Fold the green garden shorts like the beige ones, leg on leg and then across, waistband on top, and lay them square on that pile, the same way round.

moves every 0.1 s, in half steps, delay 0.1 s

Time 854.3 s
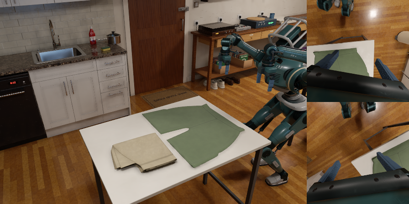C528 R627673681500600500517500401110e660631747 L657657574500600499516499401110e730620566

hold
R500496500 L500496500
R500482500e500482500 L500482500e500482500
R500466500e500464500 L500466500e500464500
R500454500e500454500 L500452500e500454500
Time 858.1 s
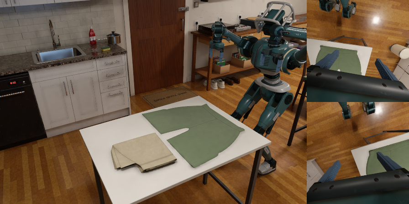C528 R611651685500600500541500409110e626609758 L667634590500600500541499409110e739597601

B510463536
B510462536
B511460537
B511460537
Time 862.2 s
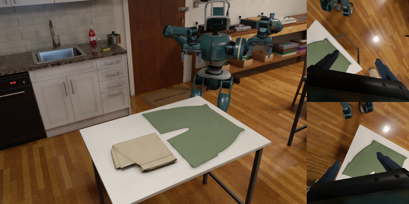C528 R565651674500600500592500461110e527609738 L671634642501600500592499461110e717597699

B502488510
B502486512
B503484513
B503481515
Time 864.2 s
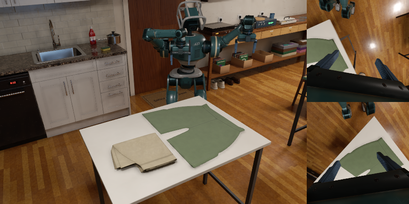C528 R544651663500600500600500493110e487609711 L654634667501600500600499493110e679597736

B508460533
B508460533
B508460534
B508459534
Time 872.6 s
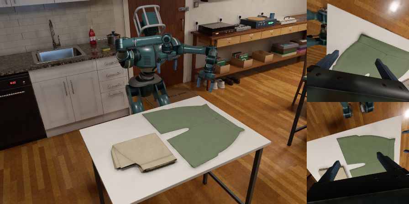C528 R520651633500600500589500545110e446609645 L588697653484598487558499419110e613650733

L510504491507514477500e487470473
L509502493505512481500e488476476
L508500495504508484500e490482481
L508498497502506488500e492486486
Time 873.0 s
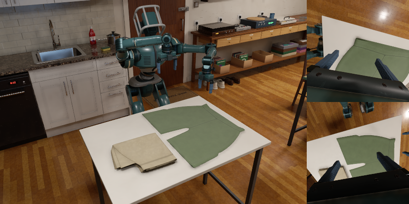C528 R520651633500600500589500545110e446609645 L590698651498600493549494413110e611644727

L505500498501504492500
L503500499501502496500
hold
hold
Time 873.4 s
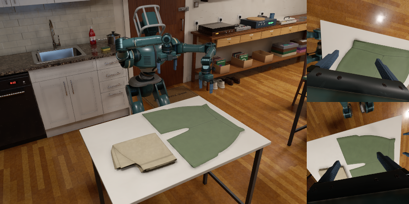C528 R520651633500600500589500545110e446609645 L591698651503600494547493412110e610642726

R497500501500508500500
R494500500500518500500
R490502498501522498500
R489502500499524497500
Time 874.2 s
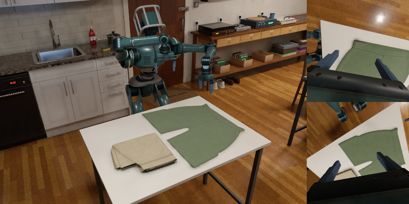C528 R516652633501600499598499517110e442608645 L591698651503600494547493412110e610642726

R483510500498534499500
R483512500501534498496e481494505
R484514498501536498500 L500502500
R483516500499536497500 L500502500500500500497
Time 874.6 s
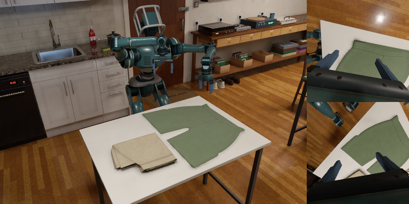C528 R513654633503600498600497491105e438607645 L591699651503600494547493412110e610642726

R481518499498536499500 L500502500
R481522499500536500495 L498502499500500500496
R479524498501536498500 L500504500
R479526498501534498496 L500504500
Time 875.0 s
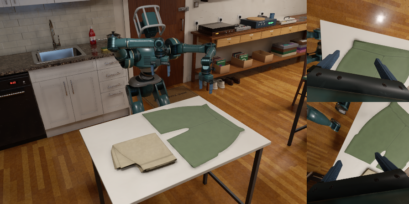C528 R509658632503600497593496464100e433607646 L591699651503600494547493412105e610643726

R479530498499534497500 L500504500
R479532498498532499496e480500503 L500506500500500500496
R477534498500532500500e480500503 L500506500
R479536498501530498495 L500506500
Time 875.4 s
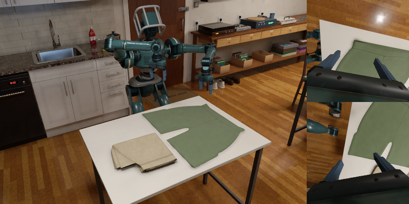C528 R504665632503600496581495442092e428608646 L591700651503600494547493412101e610643726

R478540496501528498500 L500506500
R478540496500526500495 L500508500500500500495
R479540498498524499500 L500508500
R479542498498522499495 L500508500500500500497
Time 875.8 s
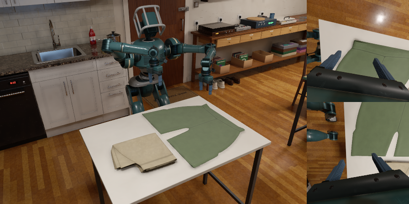C528 R499673631503600495567494426082e424609645 L591702651503600494547493412096e610644726

R477544498501518498500 L500508500
R478546496501516498495 L500508500500500500496
R480546496500516500500e488510498 L500510500
R478546496500514500495e490508498 L500510500498500499496
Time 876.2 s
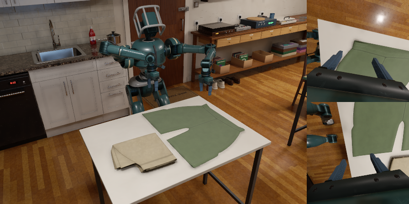C528 R495683630504600494556493418072e420613644 L591703651503600494547493412089e610645725

R480544496500512500500 L500510500
R479546498500510500495 L500510500500500500497
R481544495500508500500e484528492 L500510500
R482542495500506500495e481538488 L500510500500500500496
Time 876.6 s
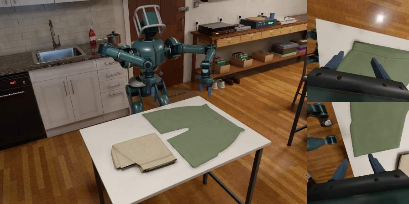C528 R490693630503600494549493413062e418616644 L591706651503600494547493412082e610646726

R482542497 L500510500
R482540497498502499496 L500512500500500500494
R484540496e488530493 L500514500
R484542496500500500494e484538492 L500516500500500500487
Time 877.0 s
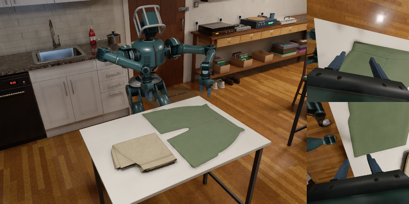C528 R487702629504600493546493412053e414622642 L591708651503600494546493412072e610647726

R484544496e492532493 L500522500
R486546497500500500496e496526494 L500530500500500500484
R488544498 L500534500
R488544498500500500496e496530494 L498534499500500500488
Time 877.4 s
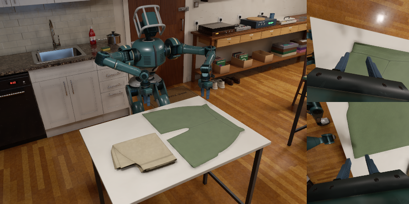C528 R484712628503600494547493412043e412629640 L591713651503600494547493412048e610649725

R490538498 L498528499
R493532497 L500524500
R496518499 L502514501
hold
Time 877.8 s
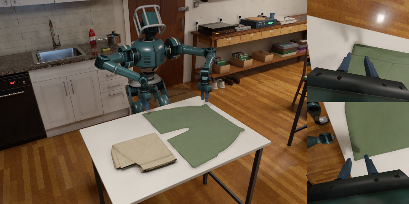C528 R482719627503600494547493412039e411634639 L591719651503600494546493412038e609651725

hold
hold
R501508498 L500508500
R503518499e501518496 L500518500
R503526499e502530494 L502528501e498506499
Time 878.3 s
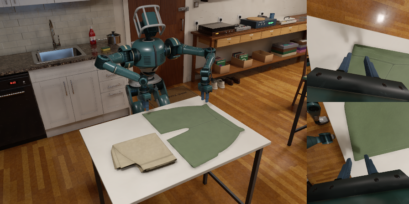C528 R482720627503600494547493412039e412635639 L591720651504600494546493412038e609652725

R502530501e507526494 L502528501
R502528501e508516495 L501526503
R504522501e510512495 L501522503499500502500
R503512499e505506498 L501512503
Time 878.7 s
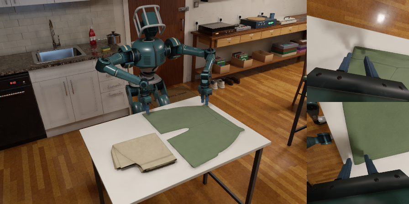C528 R482726627503600494547493412039e412640638 L591726651504600494546493412038e609654724

Re503504499 L502504501
hold
hold
hold
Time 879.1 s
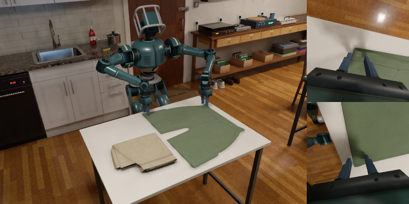C528 R483728627503600494547493412039e413640637 L592727652503600493547493412038e609655725

R500502500 L500502500
R500504500 L498506499
R500506500 L500508500
R500506500 L500508500
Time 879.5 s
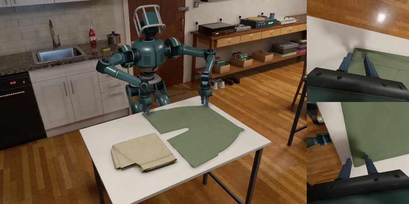C528 R483728627503600494547493412039e413641637 L591728652503600493547493412038e609655725

R500506500 L500506500
R500506500 L500506500
R500506500 L500508500
R500506500 L500508500
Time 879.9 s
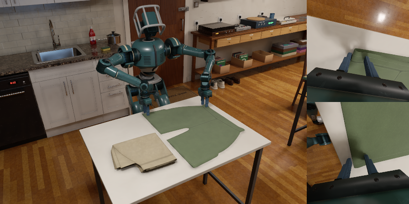C528 R483729627503600494547493412039e413641637 L592730652503600493547493412038e609656724

hold
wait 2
R500502500 L501500498
R501504498 L501504498
R501506498 L500506500
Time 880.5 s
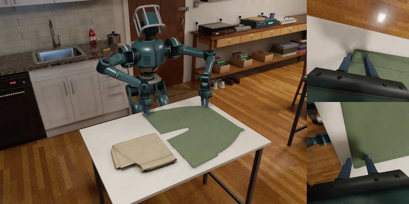C528 R483730627504600494547493412039e414642637 L592731651503600493547493412038e609656724

R500506500 L500508500
L501508498
L501508498
hold
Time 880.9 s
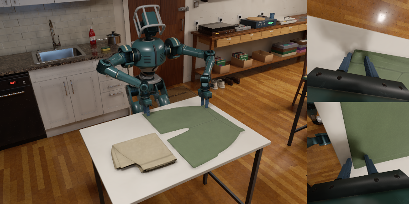C528 R483730627503600494547493412039e414642637 L592732651503600493547493412039e609657724

L500508500
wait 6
L501506498
hold
hold
R501506498500500500494 L501506498500500500493
R501506496 L501508496
R503506493498500499490 L502506494500500500492
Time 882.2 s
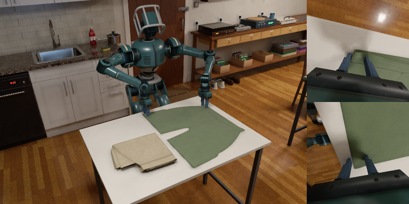C528 R483731627503600494547493412038e414642637 L592732651503600494547493412035e608657724

R504506491 L502506494
R503504493500502500496 L502508494500500500497
R504504491 L504508495
R502506494499500502495 L503508497502500501495
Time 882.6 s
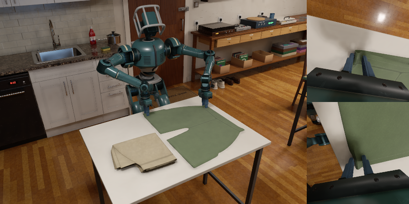C528 R483731626504600494546493412025e414642637 L592732650503600493547493412024e608657723

R502506494 L503508497
R502506494500500500495 L503508497502500501496
R502506494 L503508497
R501506496500500500496 L503508497500500500495
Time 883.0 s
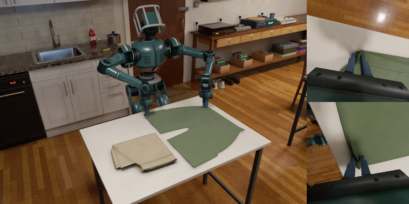C528 R484731625503600493546493412015e415642637 L593732649503600493546493412016e608657722

R502506494 L504508495
R502506494502500501497 L503508497502500501497
R502506494 L504508495
R500508496501500503497 L503508497503500499497
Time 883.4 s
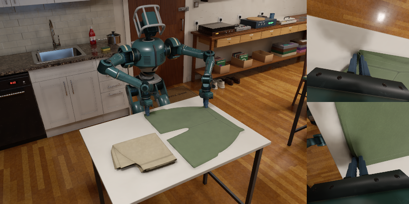C528 R484730624504600493546492412008e416642636 L593732648503600493546493412008e607657722

hold
R499508497 L503510499500500500500
L503508499
R498506499
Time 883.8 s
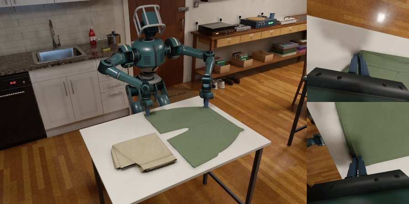C528 R485730624503600493546493412005e416642636 L593732648503600493546493412005e607657721

R498506499500500500490 L502508501502500501490
hold
R498508499
hold
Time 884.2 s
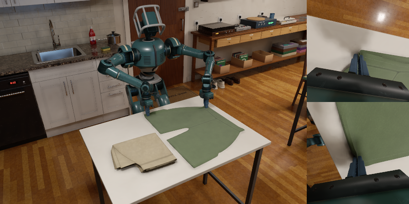C528 R485730624503600493546492412003e416642636 L593732648503600493546493412004e607657721

hold
hold
L502510501
R498506499
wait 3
R498498499 L502504501
R498488499502500501500 L501498503
R498478499 L501492503501498498500
R497470501502500501500 L500486504
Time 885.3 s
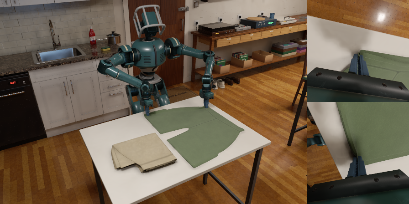C528 R484729623503600494546493412003e415642637 L593731648503600494546493411004e607657721

R499466504 L500482504503500499500
R499466504 L500480506
R495464507 L496480509
R492464514 L493480517
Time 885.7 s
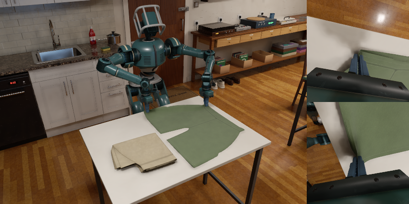C528 R484722624503600494547493412003e413639638 L593728648503600494546493412004e608656722

R489464522 L488480525
R485466528 L486480531
R483468532 L484480535
R483472534 L482482536
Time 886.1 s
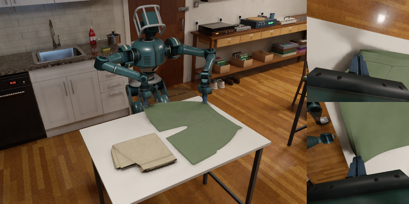C528 R482715628503600494547493412003e409636640 L591723653503600494546493412004e610653726

R483474532 L482486536
R484476530 L483486534
R484478530 L483486532500500500500
R484480530e484486513 L485488533
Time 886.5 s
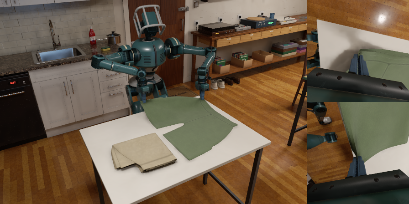C528 R478709635503600494547493412003e404634642 L587720661503600494546493412004e613652732

R485484528e485490511 L486492531e508490518
R486486525 L487494529
R488490521 L489494524
R491492518 L491496518
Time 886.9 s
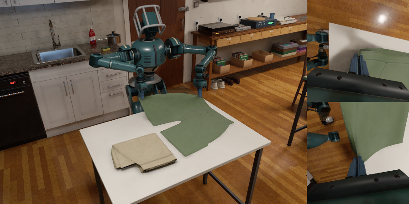C528 R475705641503600494547493412003e400633645 L583718668503600494546493412004e614650736

L494498510
hold
hold
R499500502
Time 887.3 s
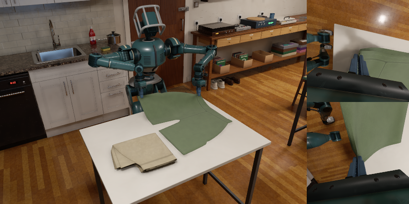C528 R474704643503600494547493412003e399633646 L582717670503600494546493412004e615650738

hold
hold
hold
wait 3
R495498507502500501500 L496496509
